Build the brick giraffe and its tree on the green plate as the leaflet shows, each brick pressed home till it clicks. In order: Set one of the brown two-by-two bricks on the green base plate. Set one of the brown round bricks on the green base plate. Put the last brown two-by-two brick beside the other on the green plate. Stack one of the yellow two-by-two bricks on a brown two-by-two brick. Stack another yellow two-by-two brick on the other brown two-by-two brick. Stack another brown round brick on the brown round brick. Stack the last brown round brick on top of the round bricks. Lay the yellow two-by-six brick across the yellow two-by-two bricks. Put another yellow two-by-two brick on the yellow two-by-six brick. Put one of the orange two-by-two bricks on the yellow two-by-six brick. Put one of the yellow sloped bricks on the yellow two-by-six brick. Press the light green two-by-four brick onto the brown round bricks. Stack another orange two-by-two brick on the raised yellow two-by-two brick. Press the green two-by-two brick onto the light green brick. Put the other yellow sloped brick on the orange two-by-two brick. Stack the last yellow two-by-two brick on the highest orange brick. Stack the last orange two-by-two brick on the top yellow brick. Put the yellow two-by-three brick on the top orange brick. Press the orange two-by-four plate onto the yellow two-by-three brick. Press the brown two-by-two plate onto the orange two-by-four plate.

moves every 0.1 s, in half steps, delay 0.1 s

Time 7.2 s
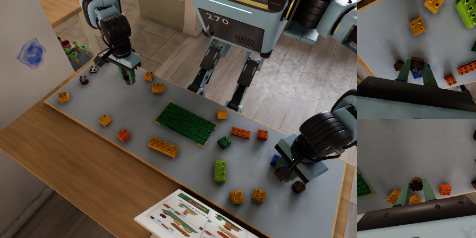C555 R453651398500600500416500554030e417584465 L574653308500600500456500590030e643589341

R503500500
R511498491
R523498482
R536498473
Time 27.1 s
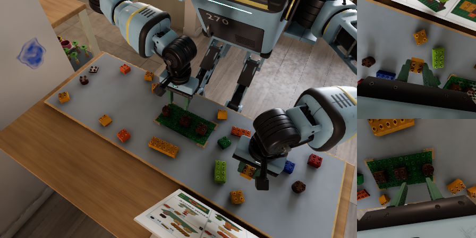C555 R499649369500600500411500545049e443581421 L547650310500600499412500548030e620588334

R446496588501488498500e437494578 L446488585503504500500e461490496
R446498588500490500500e444494581 L446488585
R445502587502490501500 L446490585500502500500
R445504587503488500500 L446494583500504500500
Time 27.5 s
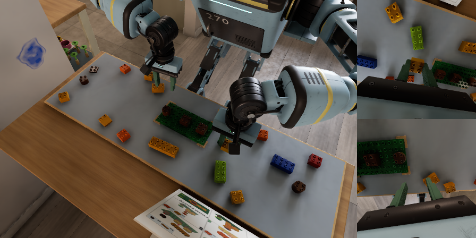C555 R487647388500600499407500537049e429579438 L535647329500600500413500550030e612585333

R449508582503488500500 L450502578
R455512575501490498500 L456506570502502501500
R465514560500490500500 L466516555502504501500
R474516546502488501500 L475524539
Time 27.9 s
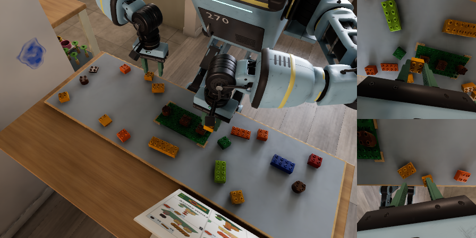C555 R475649406501600499404501529049e419581459 L524647346500600500414500552030e600586333

R482520527 L486526520
R491520511502496501500 L496522505
R497512503 L500512500
hold
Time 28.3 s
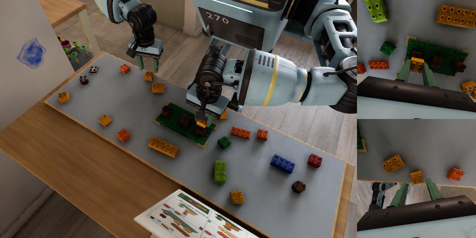C555 R471653413500600500403500523049e417584466 L520652351500600500415500553030e595589333

L500500500
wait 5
L502498501
hold
hold
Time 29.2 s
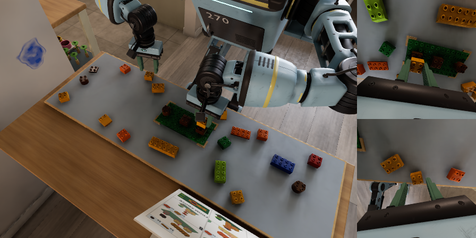C555 R471653413500600500403500523049e417584466 L521652351500600500415500553030e595589333

hold
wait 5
R497508497 L497508497491500498500e489490501
R493518496500498500500e499504502 L497516495484500497500
R494526498e498504499 L497514495488500498500
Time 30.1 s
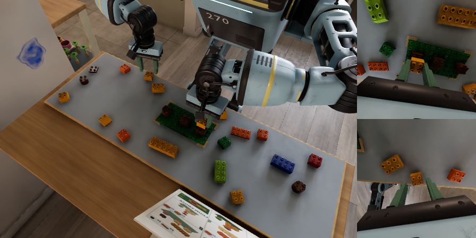C555 R470655413500600500403500523049e417585466 L520653351501600496415503553030e594588333

R497528497 L498512496496500499500
R500524500 L502510494
R501514498498500499460 L502506491
R500508500501500498460 L502508494503500500500
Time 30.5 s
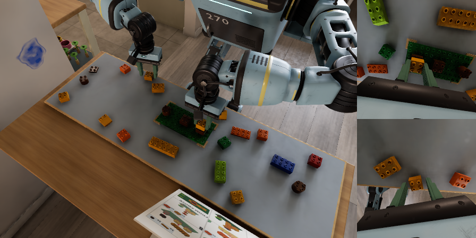C555 R470660413500600500402500522049e417587465 L520655350501600493415505553030e593588333

R500504500500500500460 L501510498504500501500
R500500500500500500469 L501514498509500502500
L501522498512500502500
L500520500
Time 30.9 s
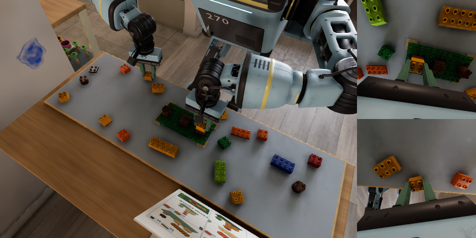C555 R470660413500600500402500522031e417587466 L520656350500600498415501553030e594589333

hold
L502520501500500500500
hold
R498488499
R500474497
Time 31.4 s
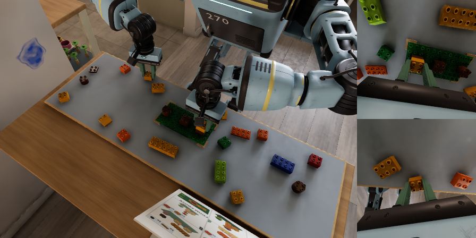C555 R470660413500600500402500522031e417587466 L520656350500600500415500553030e595590333

R500462497
R498456499
R498472499
hold
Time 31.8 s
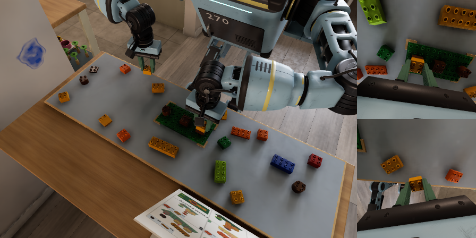C555 R470652413500600500402500522031e417584467 L520656350500600500415500553030e595590333

hold
hold
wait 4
R498500496
hold
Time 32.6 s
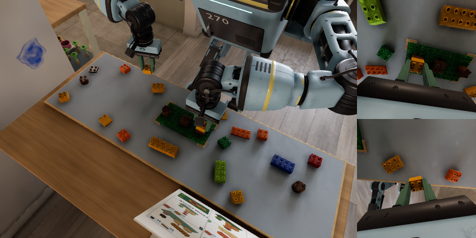C555 R470652413500600500402500522031e417583467 L520656350500600500415500553030e595590333

hold
R500502500
L500514500
L500506500
R498500499 L500502500500500500510
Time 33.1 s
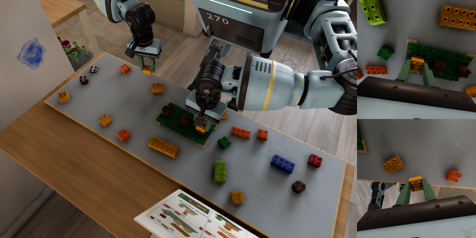C555 R470652412500600500402500522031e417584467 L520656350500600500415500553030e595590333

L500500500
hold
hold
R504498495500502500500 L500492500
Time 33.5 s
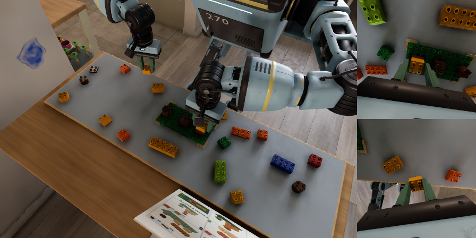C555 R470652412500600500402500522031e417584467 L520656350500600500415500553040e595590333

R510492485500506500500 L500478500
R519488471500510500500e508484465 L501462498500500500508
R526488459499510502500 L507448495500502500500
R535492446499510502500 L520440486
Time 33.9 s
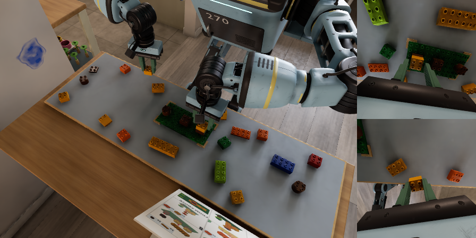C555 R472650409500600500404500526031e418582463 L520651350500600500415500553046e595587333

R543492437500510500500 L538436474
R551488428500510500500e535490415 L551436462500502500500
R553488422500510500500e544488414 L564448452e571476500
R554490420500510500500e548494418 L573462444501502498500
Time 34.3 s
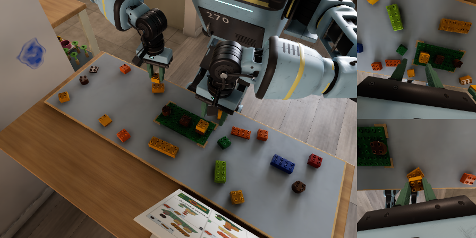C555 R481648395500600500406500534031e425580445 L528637344500600500416500554048e604582333

R556490419497510500500e552496423 L577470440
R556496419498510499500e558502426 L582490441501502498500
R554496417498510499500e562504430 L581494438
R553498422497510500500e566500435 L581502438498502499500
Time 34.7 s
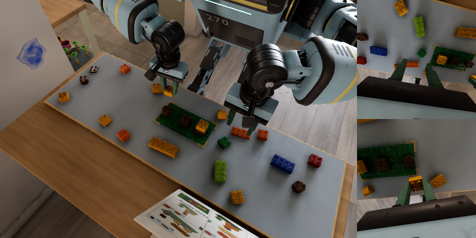C555 R494646377500600501409500541031e437579428 L545631331500600500417500556048e622580335

R549504429499510502500 L583512439498502499500
R540506440500510500500 L580516439500502500500
R533512452498510499500 L580522439500502500500
R520518467497508500500 L577532442
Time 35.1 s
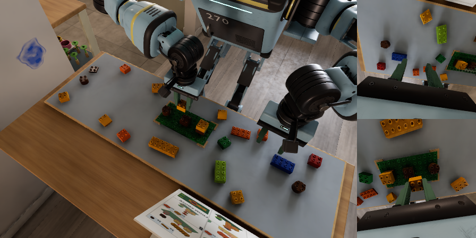C555 R505646362500600501412499548031e451580415 L563633318500600500418500557048e637582339

R509520486 L573538444498502499500
R501516498 L567546449
R499508502 L555554457500502500500e524512512
L543556468
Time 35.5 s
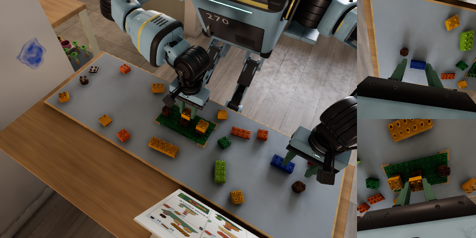C555 R508650358500600500414500551031e454583412 L579641305500600500419500558048e647587343

L528550479498502499500
L515544489
L504532495
L500520500
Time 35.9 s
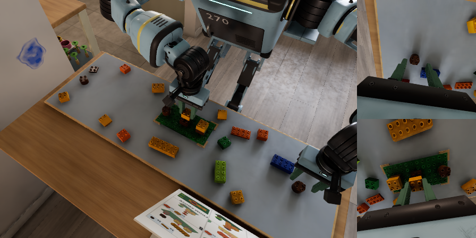C555 R508650358500600500414500551031e454583412 L586652300500600500419500559048e649590344

hold
hold
hold
hold
hold
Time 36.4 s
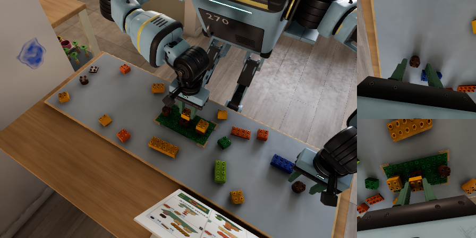C555 R508650358500600500414500551031e454583412 L586655300500600500419500559048e649591344

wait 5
R500508497499500507500 L506508502500504500500
R498516496497500513500 L512516502500506500500
R497516497498500512500 L510524501500506500500
R495512496 L503528500500506500500
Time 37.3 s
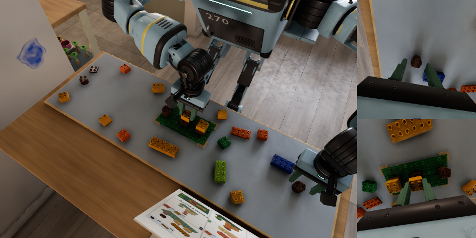C555 R507652357494600498414495551031e456583411 L588657301500600500421500561048e650591345

R493508496 L499524502
R491506498 L499516502500500500460
R496508499500502497500 L498508499500500500460
R496508499500502494500 L498502499500500500460
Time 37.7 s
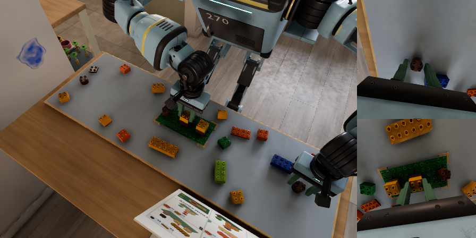C555 R507653357493600499414495551031e457584411 L588662301500600500422500563034e649593345

R497514500502500491500
R498522499503500490500
R498520499
hold
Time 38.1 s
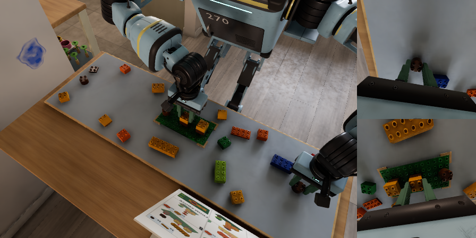C555 R506654357500600500414500552031e455586412 L588662301500600500422500563030e649593345

hold
L500500497
L500488497
L500476497
L500462500
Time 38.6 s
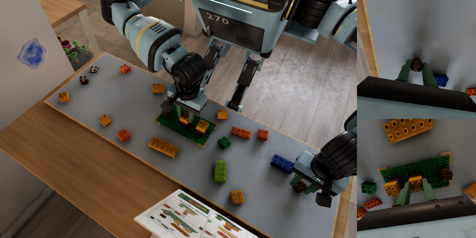C555 R506654357500600500414500552031e454586412 L588660301500600500422501563030e649593345

L500458500
L498472499
hold
hold
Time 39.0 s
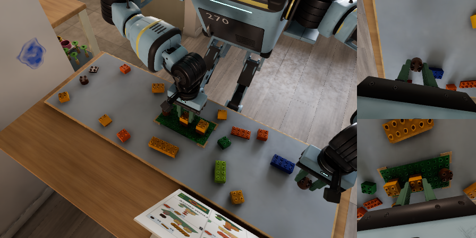C555 R506654357500600500414500552031e454586412 L588653301500600500422500563030e650591345

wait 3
L500502497
hold
L500502497
hold
hold
R500510500e500498500
R500502500500500500510e500492500 Le502494501
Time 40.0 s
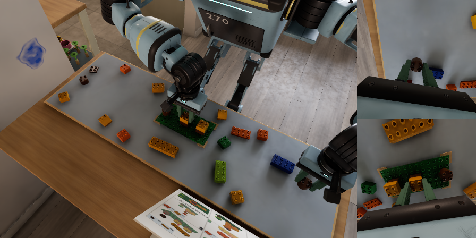C555 R506654357500600500414500552031e454586412 L588653301500600500422501563030e650591345

hold
hold
R500498500
R500496500 L497500500
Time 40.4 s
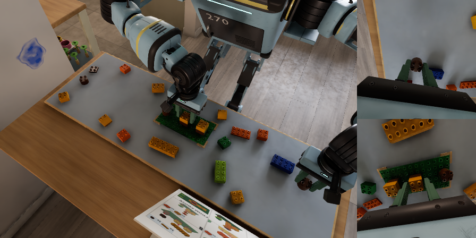C555 R506654357501600500414500552041e454585412 L588653301500600500422500563030e650590345

R498484499499498502500 L495488503
R493472502500496500508 L487474510500498500500
R473468514500490500500 L471468522
R450474526500484500500 L453470534500498500500
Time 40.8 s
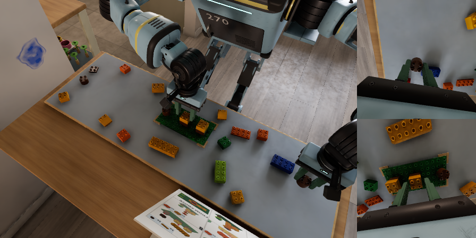C555 R505650357500600500413500549048e454584412 L586649302500600500422500562030e650589345

R426480537500482500500 L436472545500496500500
R413488544500482500500e433488561 L425476555e460488479
R407494547501480498500e435490568 L417480561502498501500e454484477
R403498549501480498500e435496574 L413484563502498501500e444486476
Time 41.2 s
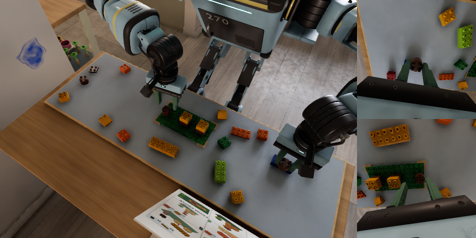C555 R488646366500600499407500537049e441581423 L571643313500600499421501561030e644587342

R402500551500482500500e440502577 L413490563500498500500e437492475
R402502551502482501500e447504578 L413492563500498500500e433492477
R402502551502480501500e454504579 L412496564502496501500e426490479
R403504549501480498500e460506579 L412498564
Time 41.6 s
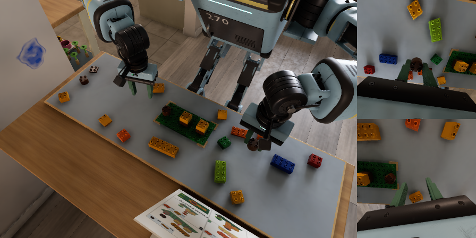C555 R466646377500600500403500522049e428581440 L551641327500600500419501559030e630585336

R403506549501482498500e465508578 L412498564500498500500
R403508549502482501500e471506578 L413500563500498500500
R402508551502482501500 L411502561
R402508551500482500500 L412504564502498501500
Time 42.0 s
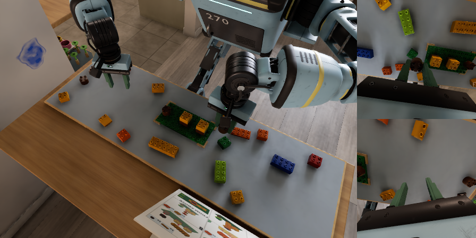C555 R444647387500600500400500508049e419582457 L532641341501600500418501557030e611583333

R403510549500480500500 L412506564
R406510549500480500500e490506562 L413508563499498502500e403502515
R410512547500482500500e493504554 L413510563499496502500e403496522
R416512544500482500500e497506544 L416512562
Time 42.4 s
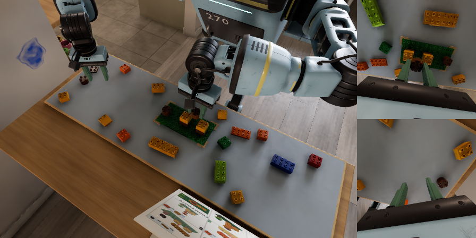C555 R423649398501600500400501493049e416585473 L512642355500600500417501556030e589584334

R429512537502480501500 L418516559502498501500
R444512529502482501500 L425520555502498501500
R463514519500486500500 L441526545500498500500
R482514509499490502500 L457526532499498502500
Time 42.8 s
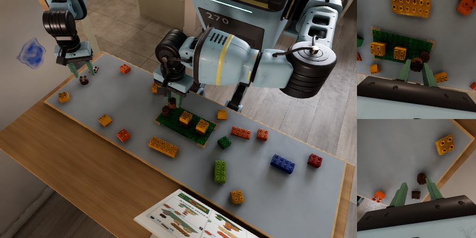C555 R408652406501600501402501480049e415586481 L495646367501600500416500554030e569585341

R493510502 L476526516
L493524505502498501500
L500514500
hold
